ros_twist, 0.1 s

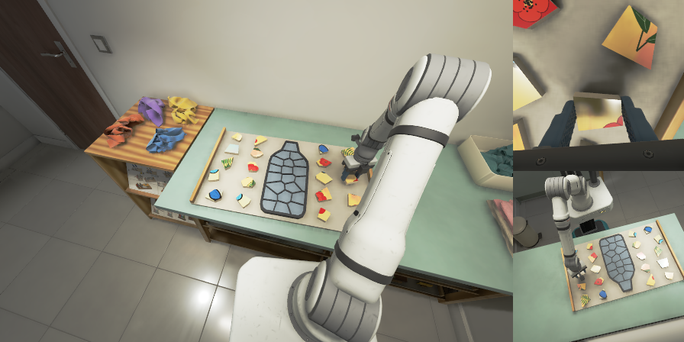R 548 -199 45, 1 0 -100, 26 -96 0, 50. Base. Camera -1 156 739, 62 5 -79, 9 -100 0

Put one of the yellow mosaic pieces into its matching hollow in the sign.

twist: {linear: {x: 0.016, y: 0.099, z: 0.070}, angular: {x: 0.00, y: -0.01, z: -0.13}}
gripper: {position: 0.034}
cmd_vel: {linear: {x: 0.000, y: 0.000}, angular: {z: 0.00}}
